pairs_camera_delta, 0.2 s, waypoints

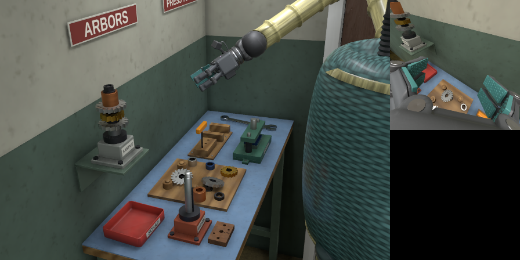R 2 -154 1328, -83 56 3, -9 -20 98, 112. Camera 774, -3 -91 -42

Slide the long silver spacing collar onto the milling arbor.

position x=+16 y=+61 z=+46 rotation rx=+4.6 ry=+10.0 rz=-5.3
